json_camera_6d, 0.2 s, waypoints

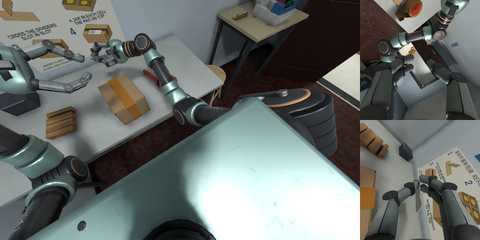R -369 -283 533, -98 7 19, -17 -83 -54, 0, tips 0 -8 145, 12 5 145, -12 7 147. L -255 -133 308, 73 -32 61, -24 -95 -21, 26, tips 0 23 146, 12 -20 147, -12 -21 147. Base. Camera 589, 0 -44 -90
{"right": {"position": [-0.369, -0.283, 0.533], "rotation": [-0.119, 0.560, -0.820, -0.167, -0.825, -0.540], "gripper": 0.000, "thumb": [0.000, -0.008, 0.145], "index": [0.012, 0.005, 0.145], "middle": [-0.012, 0.007, 0.147]}, "left": {"position": [-0.255, -0.133, 0.308], "rotation": [-0.643, -0.002, 0.766, -0.244, -0.947, -0.207], "gripper": 0.026, "thumb": [0.000, 0.023, 0.146], "index": [0.012, -0.020, 0.147], "middle": [-0.012, -0.021, 0.147]}, "base": [0.000, 0.000, 0.000]}

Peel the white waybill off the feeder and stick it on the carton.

{"right": {"position": [-0.322, -0.247, 0.522], "rotation": [0.008, 0.541, -0.841, -0.219, -0.820, -0.529], "gripper": 0.000, "thumb": [0.000, -0.002, 0.143], "index": [0.012, -0.001, 0.142], "middle": [-0.012, 0.001, 0.144]}, "left": {"position": [-0.264, -0.137, 0.327], "rotation": [-0.538, 0.249, 0.806, -0.404, -0.915, 0.013], "gripper": 0.017, "thumb": [0.000, 0.018, 0.146], "index": [0.012, -0.014, 0.147], "middle": [-0.012, -0.015, 0.147]}, "base": [0.000, 0.000, 0.000]}
